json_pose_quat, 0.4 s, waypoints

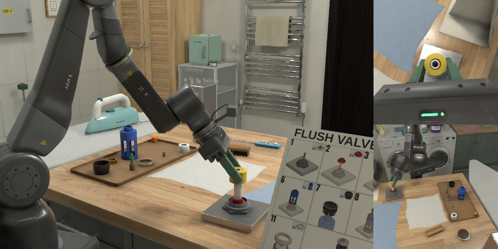R 399 -398 976, 10 -58 -81, -98 -18 0, 43. Base. Camera -639 -662 1395, 90 35 -26, 36 -93 -1
{"arm": {"position": [0.399, -0.398, 0.976], "rotation": [0.200, 0.729, -0.610, 0.239], "gripper": 0.043}, "base": [0.000, 0.000, 0.000]}

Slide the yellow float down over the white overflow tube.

{"arm": {"position": [0.400, -0.398, 0.930], "rotation": [0.199, 0.729, -0.609, 0.239], "gripper": 0.039}}
